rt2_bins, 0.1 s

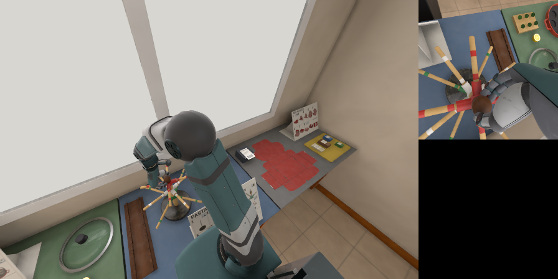R 469 140 332, 30 -52 -80, -40 69 -60, 30, tips 14 25 124, 24 70 126, 6 70 125. Base. Camera 13 134 966, 65 -35 -67, -48 -88 0

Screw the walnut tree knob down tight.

0 129 128 127 128 126 86 217 128 128 128 128 128 128 128 128 128 128 128 128
